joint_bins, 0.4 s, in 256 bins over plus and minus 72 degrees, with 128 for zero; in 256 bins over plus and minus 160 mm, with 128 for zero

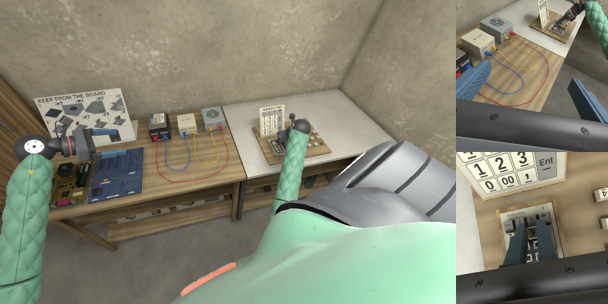R joints 6 3 53 106 14 -83 150, 538 -727 71, 50 -20 -84, -38 -92 0, 14. L joints 29 21 -25 106 -94 77 -49, 732 1 337, -1 -91 -42, -100 2 -1, 110. Torso joints 945. Base. Camera 123 -47 839, 51 -38 -77, -59 -81 0

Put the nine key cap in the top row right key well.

128 128 128 127 128 129 128 67 128 128 128 128 128 128 128 255 128 128 128 128
